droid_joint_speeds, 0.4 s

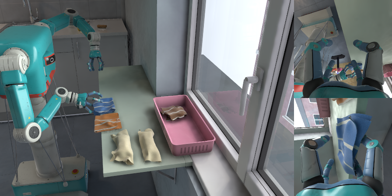R joints 5 24 -57 127 -46 -72 -71, 388 -129 25, 94 3 -35, -26 70 -67, 83, tips 0 -50 123, 47 0 123, 0 47 123, -47 0 123. L joints 75 80 -84 125 -81 54 87, 371 246 89, -1 -35 -94, 85 49 -19, 69, tips 0 41 123, 42 0 123, 0 -41 123, -41 0 123. Torso joints 389. Base. Camera 470 -1494 768, 12 88 -47, 99 -14 -1

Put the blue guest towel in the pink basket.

[0.00, 0.00, 0.01, 0.01, 0.04, -0.01, 0.00, 0.44, 0.000, 0.014, 0.000, -0.013, 0.000, 0.000, 0.000, -0.013, 0.000, 0.013, 0.000, 0.000, 0.00, 0.00, 0.00, 0.00, 0.00, 0.00, 0.00, 0.45, 0.000, 0.000, 0.000, 0.000, 0.000, 0.000, 0.000, 0.000, 0.000, 0.000, 0.000, 0.000, 0.000, 0.000, 0.000, 0.000]
